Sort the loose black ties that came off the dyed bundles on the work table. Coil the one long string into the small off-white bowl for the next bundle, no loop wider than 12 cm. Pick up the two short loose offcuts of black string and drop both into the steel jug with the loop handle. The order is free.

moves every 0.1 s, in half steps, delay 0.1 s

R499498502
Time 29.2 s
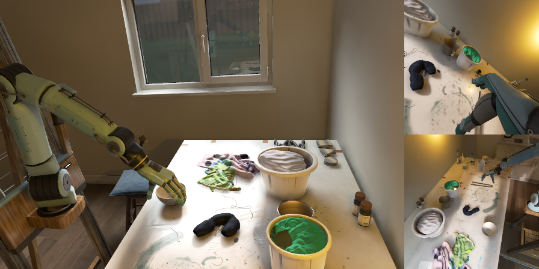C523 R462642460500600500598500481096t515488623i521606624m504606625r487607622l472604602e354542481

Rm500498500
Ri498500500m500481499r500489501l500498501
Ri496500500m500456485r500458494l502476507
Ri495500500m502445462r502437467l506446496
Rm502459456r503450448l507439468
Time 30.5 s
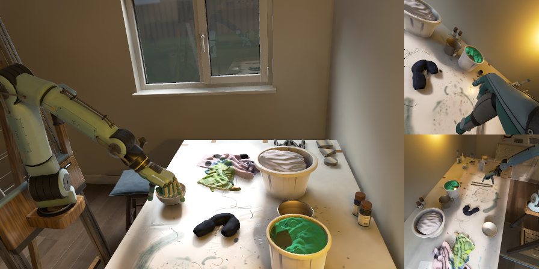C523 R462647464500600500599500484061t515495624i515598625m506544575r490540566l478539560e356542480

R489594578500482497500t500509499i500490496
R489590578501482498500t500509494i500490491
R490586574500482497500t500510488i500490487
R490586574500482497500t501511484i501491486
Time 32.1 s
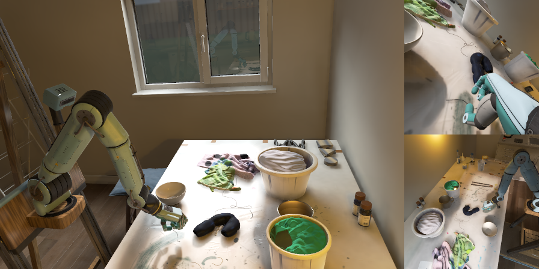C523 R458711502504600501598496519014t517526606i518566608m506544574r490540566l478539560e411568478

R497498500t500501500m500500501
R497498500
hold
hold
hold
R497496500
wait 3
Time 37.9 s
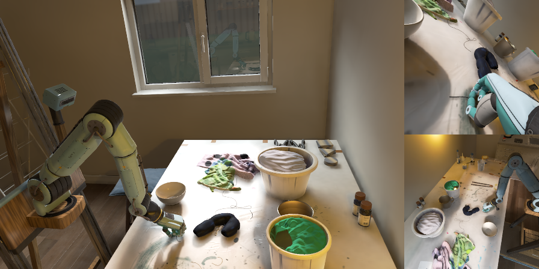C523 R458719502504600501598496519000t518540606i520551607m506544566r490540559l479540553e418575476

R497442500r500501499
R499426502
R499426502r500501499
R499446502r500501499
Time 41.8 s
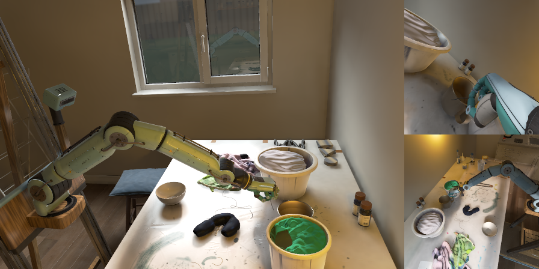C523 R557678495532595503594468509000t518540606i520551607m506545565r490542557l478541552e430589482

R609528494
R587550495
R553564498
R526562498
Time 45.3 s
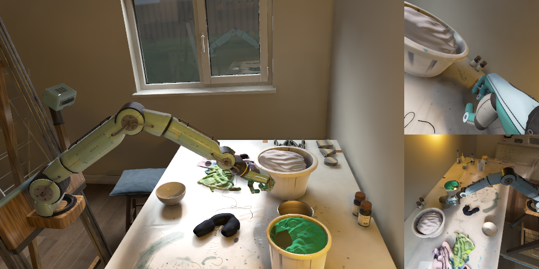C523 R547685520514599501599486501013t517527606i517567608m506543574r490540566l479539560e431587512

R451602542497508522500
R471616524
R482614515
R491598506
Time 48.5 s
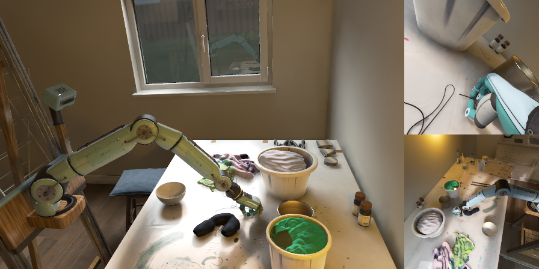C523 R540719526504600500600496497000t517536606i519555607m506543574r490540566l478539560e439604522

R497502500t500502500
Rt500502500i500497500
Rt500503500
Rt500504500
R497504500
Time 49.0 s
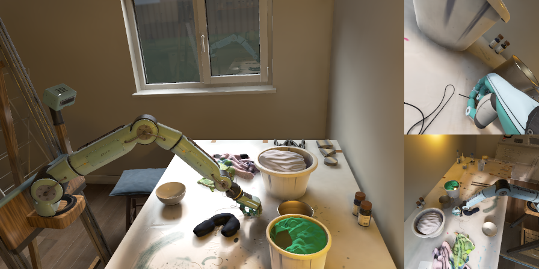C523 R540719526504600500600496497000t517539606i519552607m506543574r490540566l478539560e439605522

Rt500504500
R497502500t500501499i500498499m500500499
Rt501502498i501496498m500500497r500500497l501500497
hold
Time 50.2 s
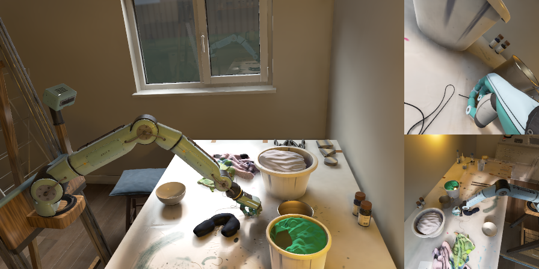C523 R540719526504600500600496497000t517540606i519551607m507544566r490540559l478540553e439604522

R497444500r500501499l500501499
R497426500
R498424499r500501499
R500442500
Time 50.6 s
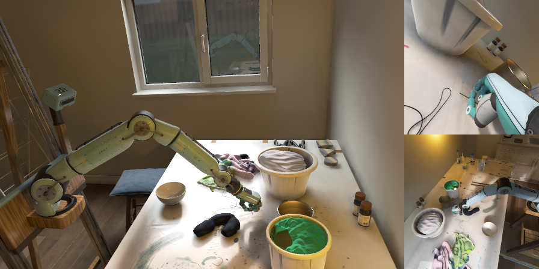C523 R539712526504600500600496497000t517540606i519551607m507545565r490541558l478541552e437599521

hold
hold
hold
hold
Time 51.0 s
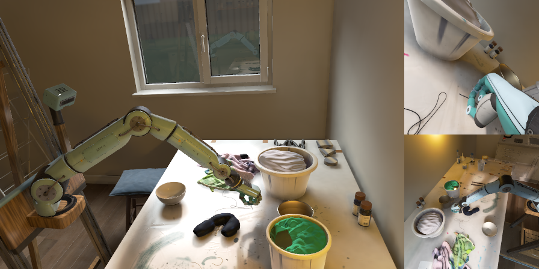C523 R540705526504600500600496497000t517540606i519551607m507545564r490542557l478541552e435595521

hold
hold
hold
hold
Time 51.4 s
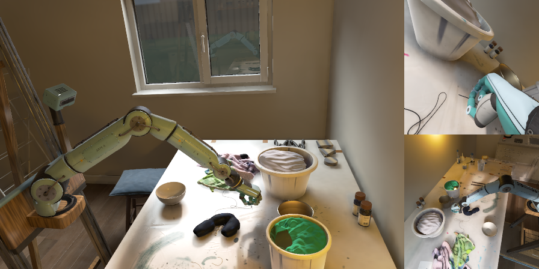C523 R540705526504600500600496497000t517540606i519551607m507545564r490542557l478541552e435595521

hold
hold
hold
hold
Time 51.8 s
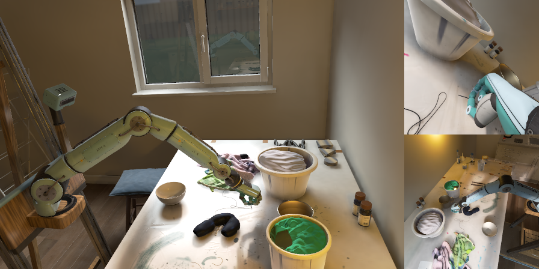C523 R540705526504600500600496497000t517540606i519551607m507545564r490542557l478541552e435595521

hold
hold
hold
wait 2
R503466495501500496500
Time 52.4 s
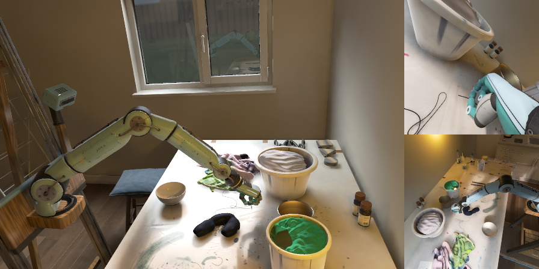C523 R540705526504600500600496497000t517540606i519551607m507545564r490542557l478541552e435595521

R511434488499502492500
R523398477499504487500
R536386466499504484500
R553390449498504482500
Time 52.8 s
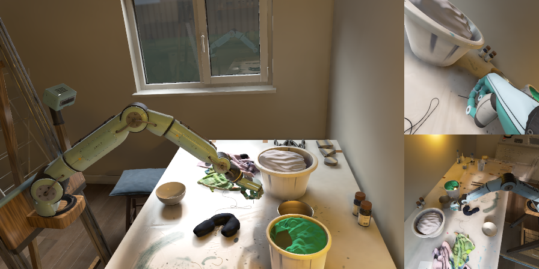C523 R542694524508600500600492496000t517540606i519551607m507545564r490542557l478541552e433591521

R569406436498504482500
R585434425499504480500
R596460416499504480500
R602482410499504480500
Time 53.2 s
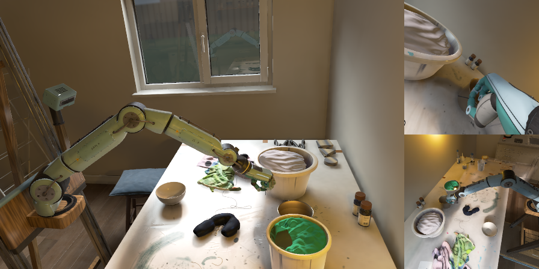C523 R557679511521598499598479494000t517540606i519551607m507545564r490542557l478541552e434591512

R602500410498504482500
R590524421499504484500
R573548434499504487500
R546566459
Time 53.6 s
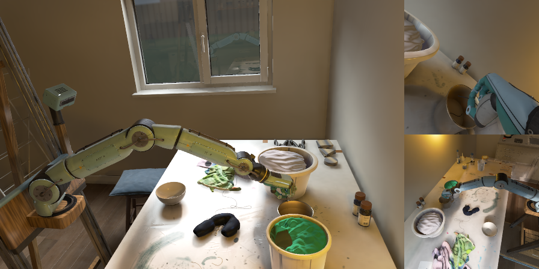C523 R574682497529596497595471492000t517540606i519551607m507545564r490542557l478541552e442608503

R523568477
R507546493
R500522500500500497500
hold
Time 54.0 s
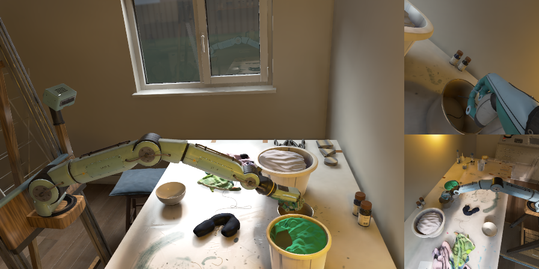C523 R577691494531595497595469491000t517540606i519551607m507545564r490542557l478541552e445617501

hold
hold
R498496499
hold
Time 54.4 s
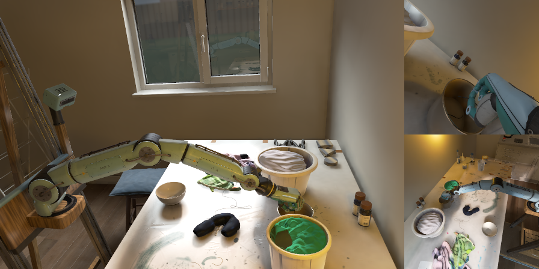C523 R577691494531595497594469491000t517540606i519551607m507545564r490542557l478541552e445617501

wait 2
Rt500500499i500501499m500500502r500500502l501499501
R497498500t500493502i499509501m500501504l500499502
Rt500489501i498514501m500499504r500500505l500499504
Rt500489501m500499507r500499504l500499503
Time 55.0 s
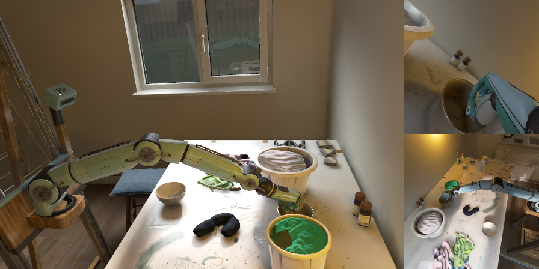C523 R577691494531595497595469491000t517537607i519556608m507545567r490542559l478540554e445617501

Rm500498505
Rm500500505r500500502l500500502
Rr500500502
R499492502t500500499
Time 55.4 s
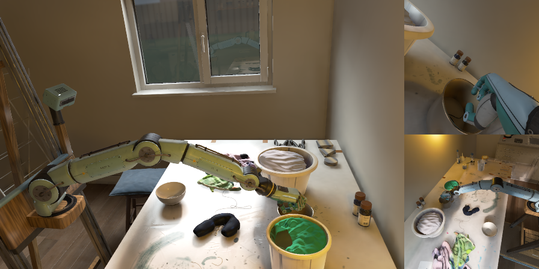C523 R577691494531595497594469491011t517528607i517565608m507543574r490541563l478540557e445617501

R499472502r500500502l501500502
R496448502502500501500r500499501
R483426507501500508500r500499501
R466424517503500517500l500499501
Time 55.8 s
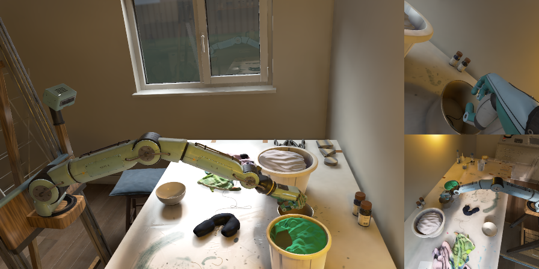C523 R577686494531595497595469491011t517528606i517565608m507544575r490541565l479540559e444613501

R446440528502500526500
R434464534503500531500
R435484533503500531500
R443494529503500527500
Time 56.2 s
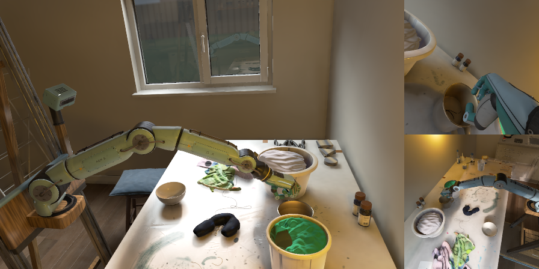C523 R569678498519598498598481491011t517528606i517565608m507544575r490540566l479539560e441604503

R465496519502500518500
R481498509
R493496503
hold
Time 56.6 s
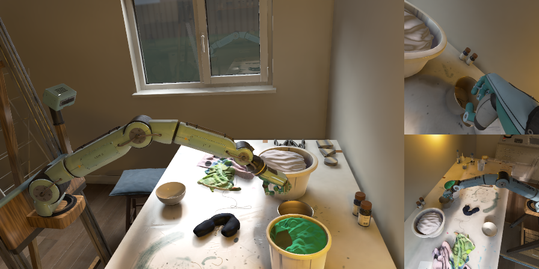C523 R562677502507600500599493490011t517528606i517565608m507544575r490540566l479539560e439600505

hold
hold
hold
R497500500
R493504510
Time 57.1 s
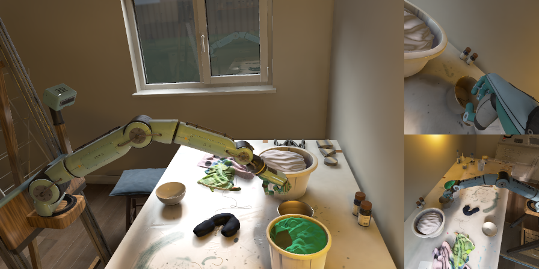C523 R562677502507600500599493490011t517528606i517565608m507544575r490540566l479539560e439600505

R486512524500498500500
R472520544499498502500
R457532561
R443542575
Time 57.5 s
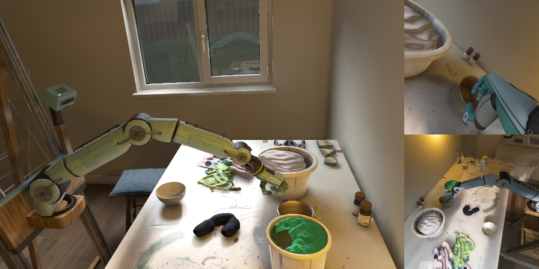C523 R558681508506600499599494491011t517528606i517565608m507544575r490540566l479539560e438597509

R428546581500500503500
R412550583499500504500
R398550580
R385548573499502504500
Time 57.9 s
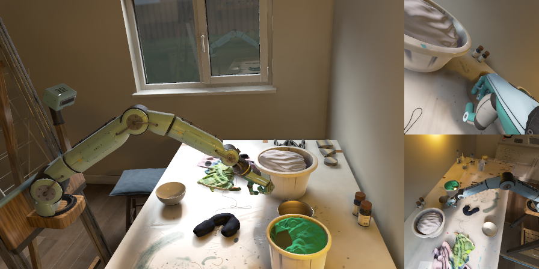C523 R547688520505600499600495491011t517528606i517565608m507544575r490540566l479539560e434592517

R376544562499504502500
R371538551499506502500
R369532537499506502500
R374524526500506500500
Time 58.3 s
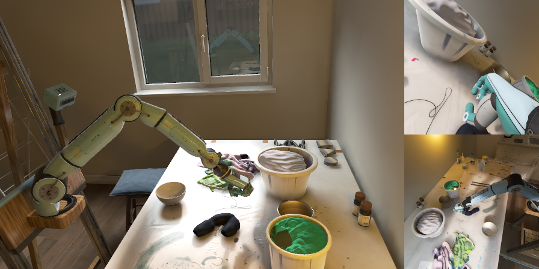C523 R526696531504600499599496489011t517528606i517565608m507544575r490540566l479539560e425584531

R381518516500506500500
R393512510500506500500
R411506506500506500500
R430504502
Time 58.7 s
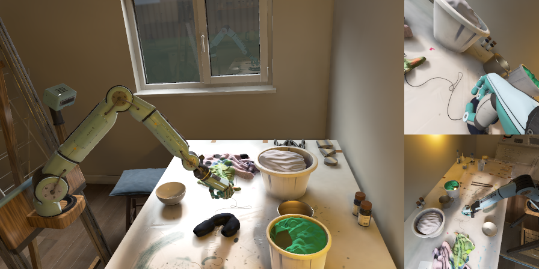C523 R504700534504600499599496485011t517528606i517565608m507544575r490540566l479539560e413577543

R453502501
R474500499
hold
hold
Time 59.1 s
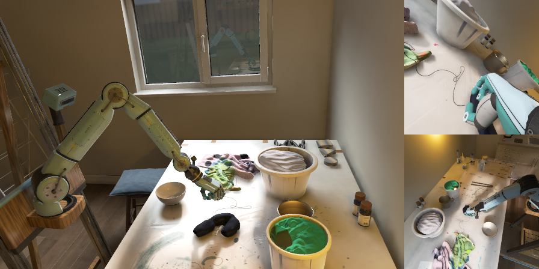C523 R499700534504600499599496484011t517528606i517565608m507544575r490540566l479539560e411575544

hold
R497528500t500499500i500501499
R497556500
R497578500502502501500i500501500
R500572500
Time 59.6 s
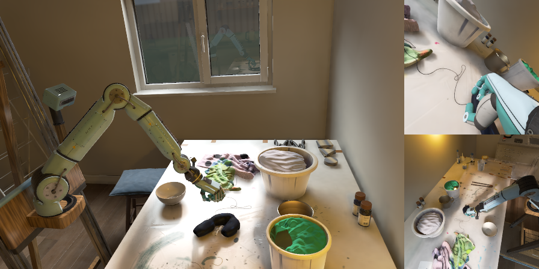C523 R498706534504600499599496484012t517527606i517566607m507544575r490540566l479539560e414580546

R498548499501502498500
hold
hold
hold
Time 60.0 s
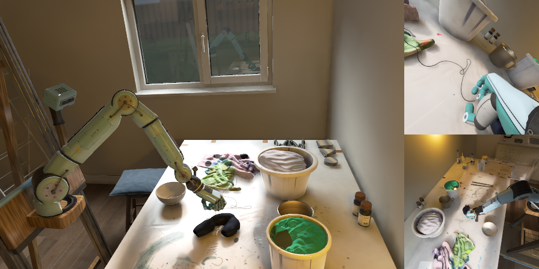C523 R498714534504600500599496483013t517527606i517567608m507544575r490540566l479539560e417584547

R494510505t500501500i500498500
R492520511i500499499
R492526511t500503500i500497499m500500498r500500499l500500498
R495520507t500501500i500499500m499500500r499500500l501500500
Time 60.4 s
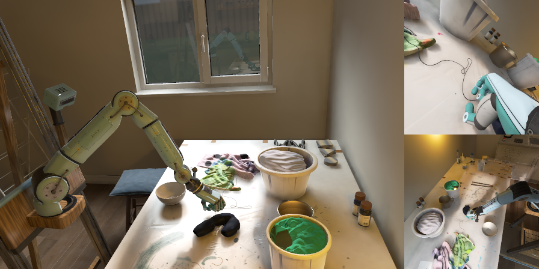C523 R498717535504600499599496483011t518528606i517565607m507544575r490540566l479539560e418586549

R497514500
R498508499t500502499i500498499m500500499r500500499l500500499
Rt500500501i500499500m501500500r500500501l500501500
R498500499t500500501
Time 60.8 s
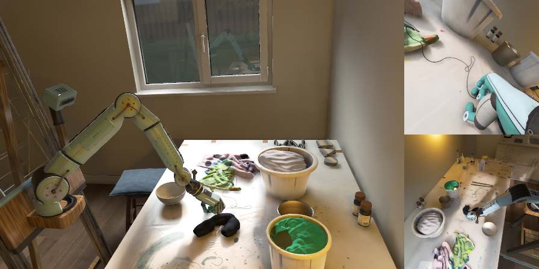C523 R497719536504600500598496483008t517530605i518564607m506544573r490540565l479539559e419588549

Rt500502500i500497500m500500499r500501499l500500499
Rt501503499i501496499m500500497r500500497l500500497
Rr500500497l501500497
Rt500500501i500499501m500500502r500500502l501500502
